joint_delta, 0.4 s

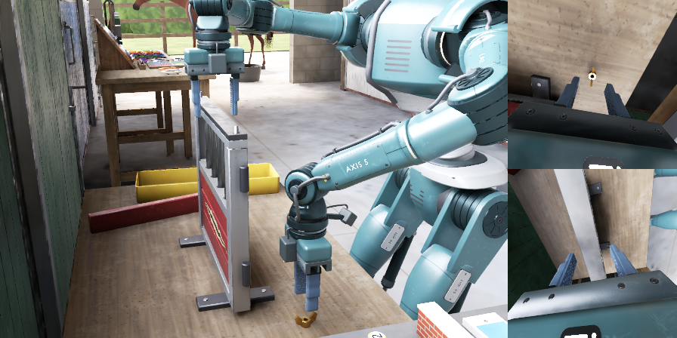R joints 98 3 -87 66 96 -97 -26, 509 28 353, 0 -1 -100, -100 1 0, 63. L joints 74 55 -109 101 73 -61 51, 409 283 62, 0 0 -100, 2 100 0, 48. Torso joints 405. Base. Camera 705 1036 552, -25 -92 -30, -96 27 -1

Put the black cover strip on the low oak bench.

R500500500500500500500460 B500500500
